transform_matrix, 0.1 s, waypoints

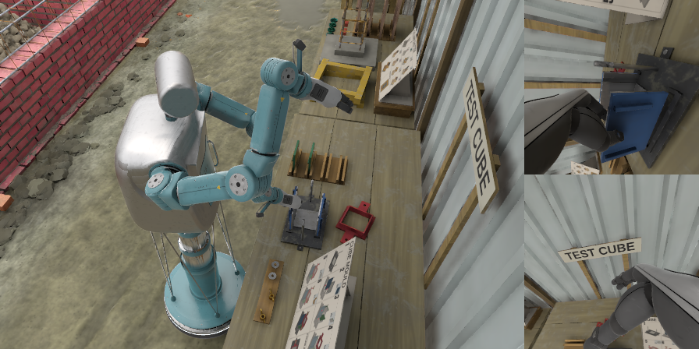R 515 -115 759, 24 72 -65, 85 -48 -22, 96, tips 15 -12 123, 21 106 124, 4 106 125. L 447 27 119, 17 61 -77, -96 26 0, 0, tips 16 -36 124, 16 -56 125, 7 -45 63. Base. Camera 346 -1014 1421, -2 68 -73, 100 0 -2
right matrix: 0.468 0.849 0.244 0.515 0.499 -0.482 0.721 -0.115 0.730 -0.216 -0.649 0.759; gripper: 0.096; thumb: 0.015 -0.012 0.123; index: 0.021 0.106 0.124; middle: 0.004 0.106 0.125
left matrix: -0.201 -0.965 0.171 0.447 -0.746 0.263 0.612 0.027 -0.635 -0.005 -0.772 0.119; gripper: 0.000; thumb: 0.016 -0.036 0.124; index: 0.016 -0.056 0.125; middle: 0.007 -0.045 0.063
base: 0.000 0.000 0.000

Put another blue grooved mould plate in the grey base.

right matrix: 0.469 0.849 0.245 0.514 0.498 -0.483 0.720 -0.115 0.730 -0.216 -0.649 0.759
left matrix: -0.214 -0.960 0.182 0.446 -0.744 0.281 0.606 0.028 -0.633 -0.005 -0.774 0.112; thumb: 0.017 -0.065 0.110; index: 0.022 -0.026 0.109
